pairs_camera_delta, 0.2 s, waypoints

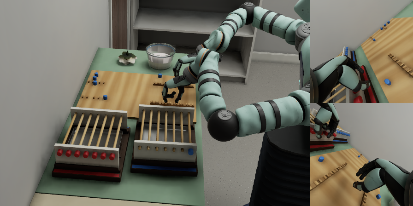R 106 -100 1633, -27 89 37, -96 -23 -16, 14, tips 13 26 105, 20 53 106, 6 53 105. L 59 -11 1476, -10 79 60, 99 3 12, 14, tips 13 -21 104, 13 -59 105, 6 -36 63. Base. Camera 890, 4 -84 -54

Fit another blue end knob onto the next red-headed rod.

R: position x=+0 y=+0 z=+0 grip=+1 index index_x=+0 index_y=+0 index_z=+0 middle middle_x=+0 middle_y=+0 middle_z=+0 | L: position x=+5 y=+13 z=+38 rotation rx=-2.6 ry=-2.0 rz=-4.4 grip=+1 thumb thumb_x=+0 thumb_y=+0 thumb_z=+0 index index_x=+0 index_y=+0 index_z=+0 middle middle_x=+0 middle_y=+0 middle_z=+0 | base forward=+0 left=+0 turn_left=+0.0
